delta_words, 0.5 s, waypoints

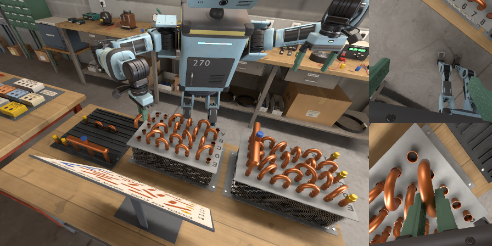R -154 472 552, 0 100 0, -67 0 74, 14. L 508 264 637, 0 100 0, -100 0 -4, 110. Base. Camera 705, 3 67 74, 100 -5 0

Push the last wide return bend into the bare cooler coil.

R right 28 down 13 away 10 cw 17 close 14 L down 1 tipaway 0 B500500500
